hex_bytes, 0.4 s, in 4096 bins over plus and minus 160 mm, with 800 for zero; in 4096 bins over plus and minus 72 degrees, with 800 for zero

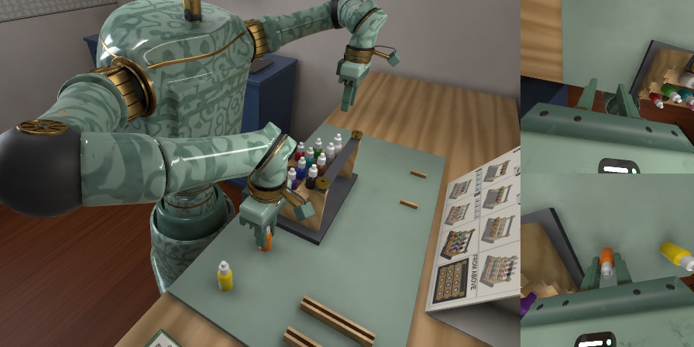R 18 476 392, 0 100 0, -53 0 -85, 24. L 251 361 765, 0 100 0, -52 0 -85, 36. Base. Camera 1347, 1 63 78, 100 -2 0

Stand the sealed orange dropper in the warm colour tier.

7A06825B1800800800D4F800800800800800800ABE800800800
